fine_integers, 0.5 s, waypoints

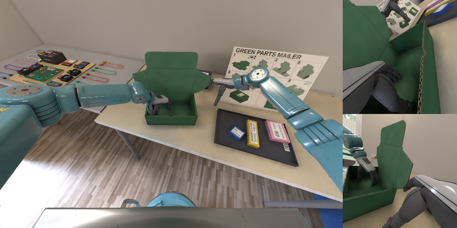R 606 -193 902, -15 48 -86, 78 59 19, 96, tips 15 -12 123, 21 106 124, 4 106 125. L 570 49 817, 1 -1 -100, -69 73 -1, 67, tips 15 -4 124, 21 -86 126, 4 -87 125. Base. Head 0 52. Camera 156 0 1319, 62 0 -79, 0 -100 0
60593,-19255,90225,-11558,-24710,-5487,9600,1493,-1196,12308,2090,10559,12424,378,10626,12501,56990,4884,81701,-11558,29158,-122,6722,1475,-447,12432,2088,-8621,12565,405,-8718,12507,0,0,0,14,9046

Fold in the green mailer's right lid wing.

58027,-17231,89515,-8954,-29895,-4553,9600,1512,-1179,12312,2106,10542,12467,384,10648,12498,56785,5080,80487,-11615,29215,24,6140,1476,-932,12419,2108,-8514,12557,411,-8644,12509,-5,10,1,12,9046
